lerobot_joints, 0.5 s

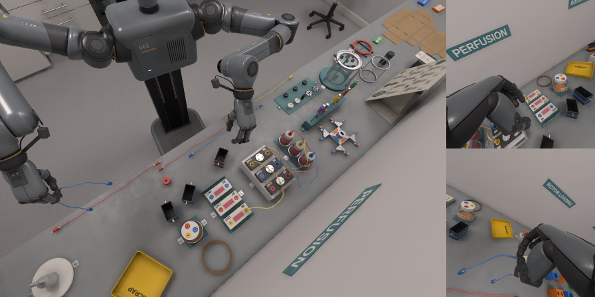R joints 58 128 -60 123 101 -45 25, 485 -482 1130, 0 0 -100, 99 -11 0, 0, tips 18 37 108, 24 50 109, 6 44 65, -13 42 58. L joints 63 71 -48 132 64 -73 82, 540 82 1123, 0 -30 -95, -100 0 0, 32, tips 17 -23 124, 26 -71 125, 6 -71 124, -13 -40 66. Torso joints 666. Base. Camera 809 -139 1780, -33 23 -92, 46 89 6
{"right_j1.pos": 57.7, "right_j2.pos": 128.3, "right_j3.pos": -59.6, "right_j4.pos": 122.5, "right_j5.pos": 100.9, "right_j6.pos": -45.4, "right_j7.pos": 25.5, "right_grip.pos": 0, "right_thumb_x.pos": 17.5, "right_thumb_y.pos": 36.6, "right_thumb_z.pos": 107.8, "right_index_x.pos": 24.2, "right_index_y.pos": 50.0, "right_index_z.pos": 109.3, "right_middle_x.pos": 5.6, "right_middle_y.pos": 44.0, "right_middle_z.pos": 65.1, "right_ring_x.pos": -13.4, "right_ring_y.pos": 41.9, "right_ring_z.pos": 58.0, "left_j1.pos": 62.7, "left_j2.pos": 71.4, "left_j3.pos": -48.1, "left_j4.pos": 132.0, "left_j5.pos": 64.0, "left_j6.pos": -73.4, "left_j7.pos": 82.1, "left_grip.pos": 33, "left_thumb_x.pos": 17.2, "left_thumb_y.pos": -22.6, "left_thumb_z.pos": 123.5, "left_index_x.pos": 25.7, "left_index_y.pos": -71.4, "left_index_z.pos": 124.6, "left_middle_x.pos": 5.6, "left_middle_y.pos": -70.9, "left_middle_z.pos": 124.4, "left_ring_x.pos": -13.1, "left_ring_y.pos": -40.3, "left_ring_z.pos": 66.4, "t1.pos": 665.9, "forward.pos": 0.0, "left.pos": 0.0, "turn_left.pos": 0.0}

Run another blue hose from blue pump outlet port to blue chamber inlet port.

{"right_j1.pos": 59.5, "right_j2.pos": 116.8, "right_j3.pos": -45.3, "right_j4.pos": 126.4, "right_j5.pos": 91.4, "right_j6.pos": -62.5, "right_j7.pos": 46.3, "right_grip.pos": 0, "right_thumb_x.pos": 17.6, "right_thumb_y.pos": 41.0, "right_thumb_z.pos": 106.0, "right_index_x.pos": 23.2, "right_index_y.pos": 45.4, "right_index_z.pos": 106.5, "right_middle_x.pos": 5.6, "right_middle_y.pos": 44.0, "right_middle_z.pos": 65.0, "right_ring_x.pos": -13.3, "right_ring_y.pos": 42.0, "right_ring_z.pos": 57.9, "left_j1.pos": 62.6, "left_j2.pos": 71.5, "left_j3.pos": -48.0, "left_j4.pos": 132.1, "left_j5.pos": 63.7, "left_j6.pos": -73.3, "left_j7.pos": 82.3, "left_grip.pos": 33, "left_thumb_x.pos": 16.9, "left_thumb_y.pos": -23.0, "left_thumb_z.pos": 124.1, "left_index_x.pos": 26.0, "left_index_y.pos": -71.5, "left_index_z.pos": 124.8, "left_middle_x.pos": 5.6, "left_middle_y.pos": -70.7, "left_middle_z.pos": 124.4, "left_ring_x.pos": -13.2, "left_ring_y.pos": -40.2, "left_ring_z.pos": 66.5, "t1.pos": 665.9, "forward.pos": 0.0, "left.pos": 0.0, "turn_left.pos": 0.0}
